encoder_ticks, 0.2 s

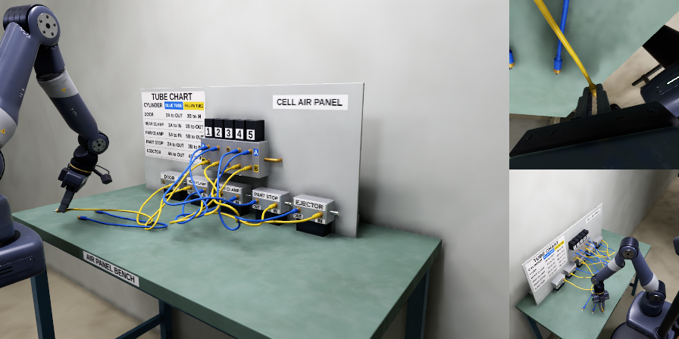R joints -19 39 107 28 53 -143, 329 181 61, -36 28 -89, -63 -77 1, 11. Torso joints 548. Base. Camera -160 -943 390, 77 61 -20, 62 -79 -1
1837,2488,3269,2372,2653,419,11,548,0,0,2048

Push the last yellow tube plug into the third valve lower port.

1900,2443,3270,2385,2673,489,0,548,0,0,2048
